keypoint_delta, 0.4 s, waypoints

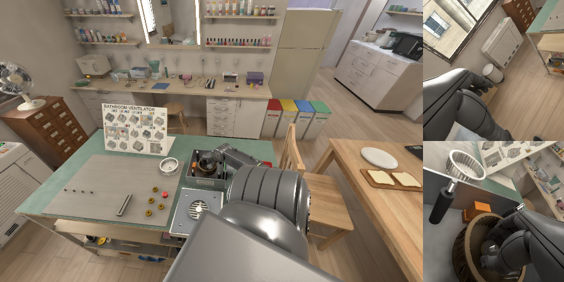R -21 697 566, 0 100 0, -68 0 74, 21, tips 13 23 104, 20 55 105, 4 57 105, -8 33 52, -17 33 47. L -487 336 -297, 0 100 0, 89 0 -46, 81, tips 13 10 103, 18 -89 104, 3 -90 105, -11 -90 102, -24 -88 86. Base. Head -62 42. Camera 756, 0 67 74, 100 0 0

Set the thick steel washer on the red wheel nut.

R500488500489499512508499490t502520494i499490497m500490496r500500497l500500497 L500500500 B500500500 E501500
